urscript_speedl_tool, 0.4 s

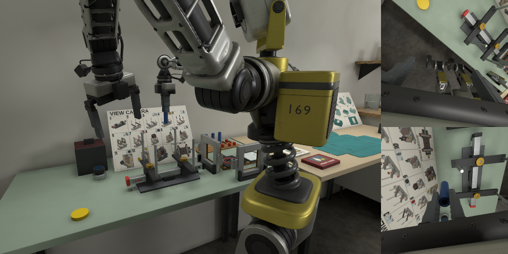R -115 168 1000, 0 100 -2, 55 -2 -83, 18. L -186 129 559, 3 97 26, 59 -23 77, 110. Base. Camera 450, 0 24 97, 100 1 0

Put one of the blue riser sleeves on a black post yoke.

speedl(in_tool([-0.252, 0.061, -0.008, 0.03, 0.04, -0.27]), a=5) # right
rq_move(254) # right
speedl(in_tool([0.000, 0.000, 0.000, 0.00, 0.00, 0.00]), a=5) # left
rq_move(0) # left
set_base([0.000, 0.000, 0.000])
